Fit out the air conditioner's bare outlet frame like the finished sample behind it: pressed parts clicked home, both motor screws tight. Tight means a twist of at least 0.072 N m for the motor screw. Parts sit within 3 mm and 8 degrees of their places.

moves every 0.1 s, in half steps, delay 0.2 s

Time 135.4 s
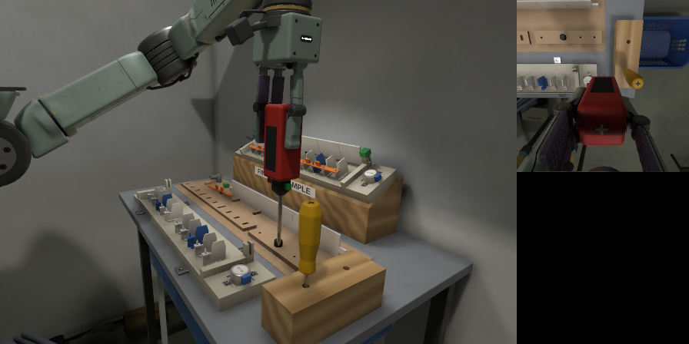C516 R516520359497600500555502416041e453490418

R598528491
R565534493501500497500
R532532496
R511520499
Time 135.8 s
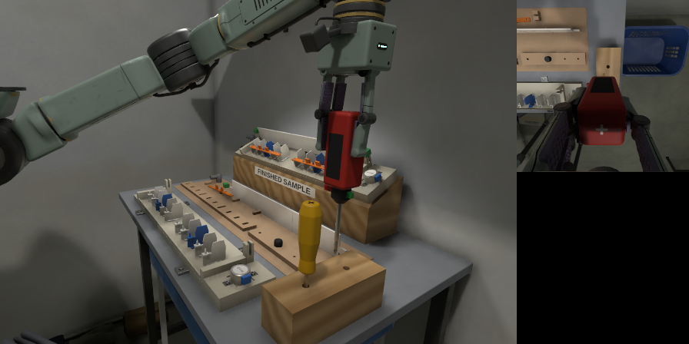C516 R533526357497600500554502416041e462494403

hold
hold
hold
hold
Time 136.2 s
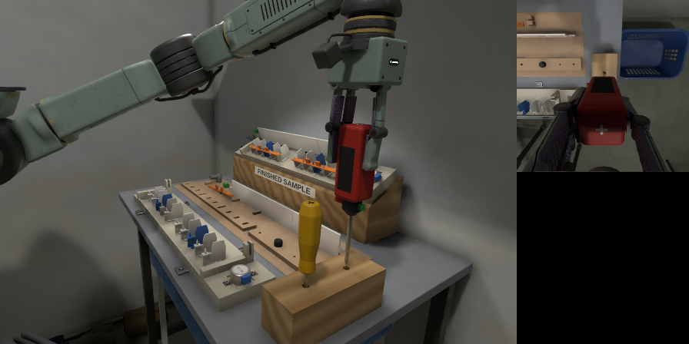C516 R534528357498600501555501416041e463496403

R502508499
R502518499
R502530499
R500540500
R498556501
R498566501
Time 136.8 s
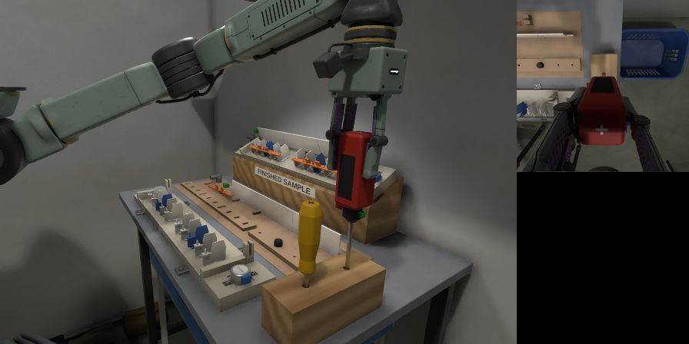C516 R534534357498600501555502416041e463498405

R501554502
R500534500
R500512500
hold
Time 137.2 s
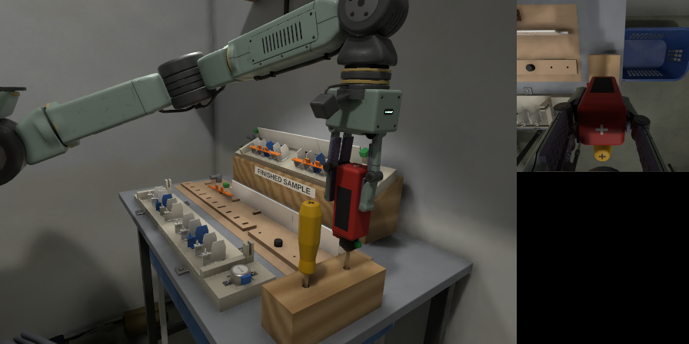C516 R534545357498600500555501416041e464503409

hold
hold
R500502500500500500516
hold
hold
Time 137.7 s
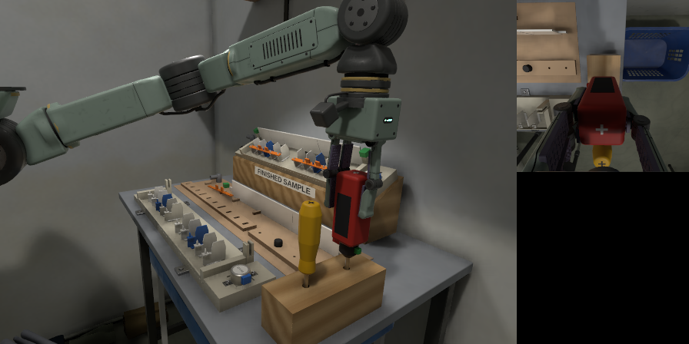C516 R534545357498600500555501416042e464504409

hold
hold
hold
hold
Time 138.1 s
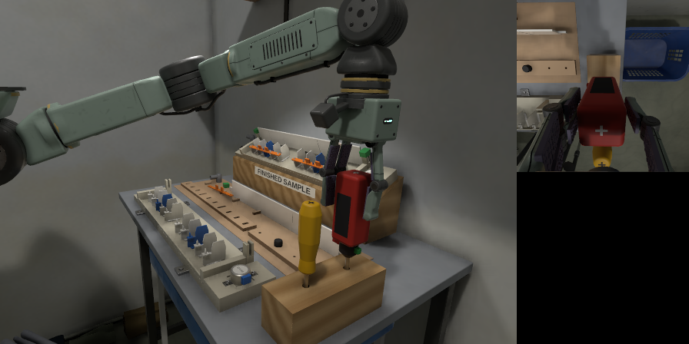C516 R534545357498600500555501416057e464504409

hold
hold
R500486500
R500468500
R500442500
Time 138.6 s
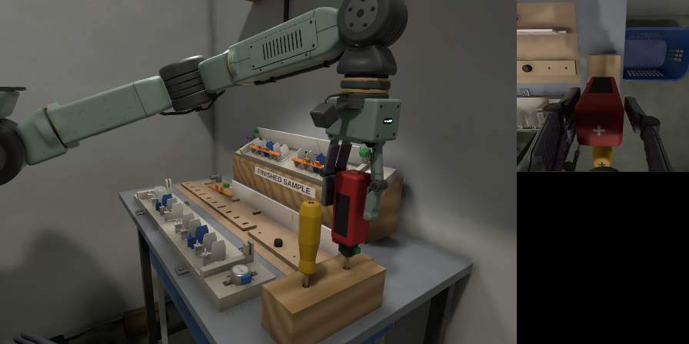C516 R534545357498600500555501416057e464503409

R499426503
R495432507
R488450520500500500474
R474474549
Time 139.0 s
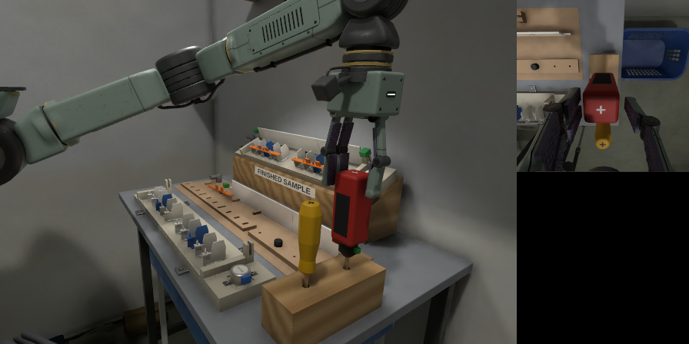C516 R534532358498600500555501416057e463498405

R462492576
R451502594
R446510601500500500500
R446520601
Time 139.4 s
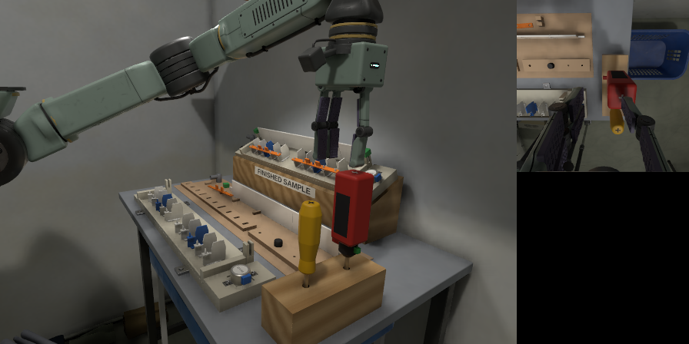C516 R527528371499600500555501416037e456496418

R449532597500498500500
R455554587500498500500
R463576573
R472596557
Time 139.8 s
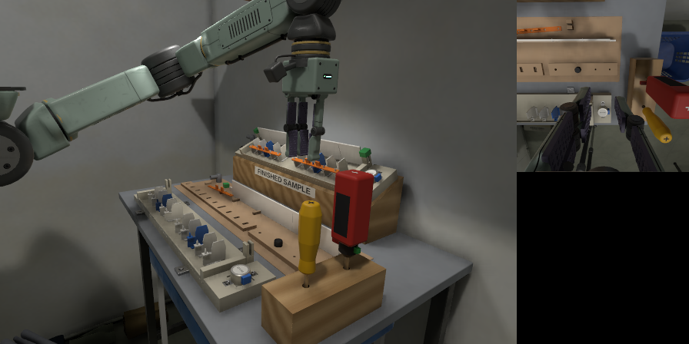C516 R517533388500600500555500417031e444499437

R478604542
R484608529500500500500
R488610520
R493610513
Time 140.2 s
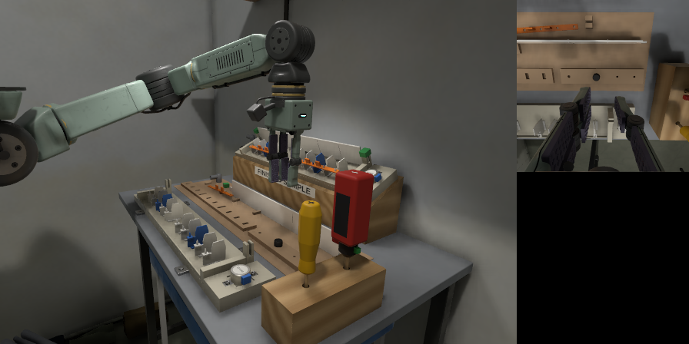C516 R512555400500600500555500417031e437510448

R497596506
R498576501
R500548500
R500520500
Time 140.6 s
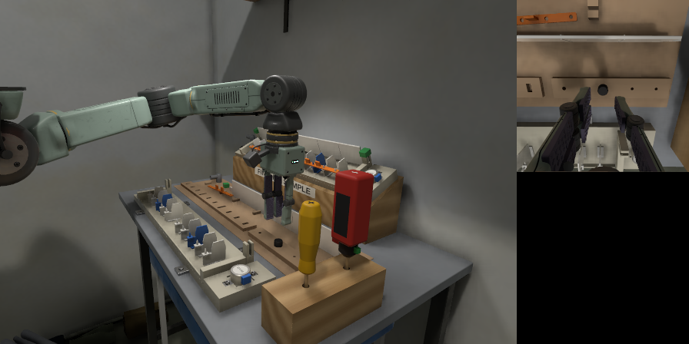C516 R511574402500600500555500417031e435519451

R500506500
hold
hold
R500510500
R497520499
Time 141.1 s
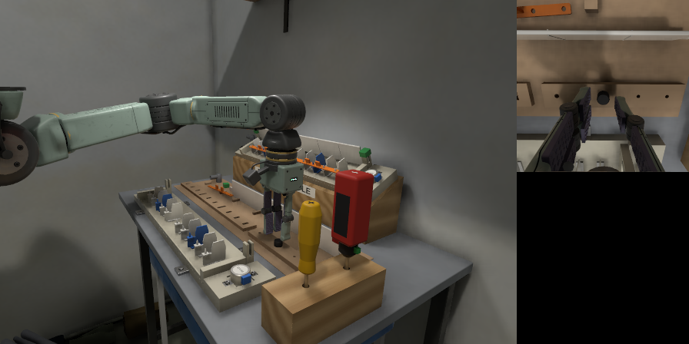C516 R511578402500600500555500417031e435521451

R497526499
R500520500
R500512500
hold
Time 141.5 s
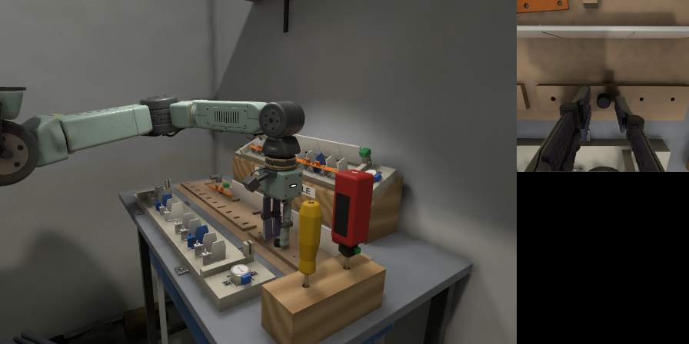C516 R510582402500600500555500417031e435523452

R500500500
R500500500500500500477
hold
R500500500
